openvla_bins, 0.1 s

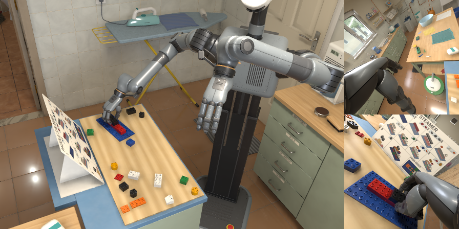R -316 29 1784, -7 80 59, -73 36 -58, 25, tips 16 25 123, 25 67 124, 6 67 123, -13 42 57. L 114 7 1057, -6 79 62, 35 -56 75, 96, tips 17 13 122, 29 -106 123, 6 -107 125, -18 -107 121. Camera 1191, 5 -79 -62

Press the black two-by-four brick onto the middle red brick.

128 128 128 128 128 128 27 128 128 128 128 128 128 128 128 128 128 128 128 128 128 128 128 128 128 255 128 128 128 128 128 128 128 128 128 128 128 128
